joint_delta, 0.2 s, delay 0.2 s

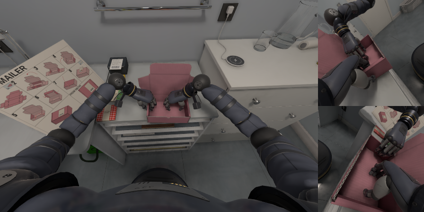R joints 43 28 -51 95 -111 76 140, 496 -60 800, 4 -7 -100, 5 100 -7, 49, tips 15 14 124, 21 76 125, 4 79 125, -13 79 122, -28 82 109. L joints 33 30 -37 99 76 -79 -48, 477 85 816, 0 -9 -100, -4 100 -9, 4, tips 15 -39 122, 22 -58 124, 4 -58 123, -12 -59 121, -28 -59 109. Torso joints 655. Base. Camera 121 5 1356, 57 3 -82, 6 -100 0

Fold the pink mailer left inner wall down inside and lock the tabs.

R499499493494492502499502t501500500i501503501m500499500r500500500l500500500 L519496481500477480523496t503474488i499519492m500508497r500503499l501503499 B500500500
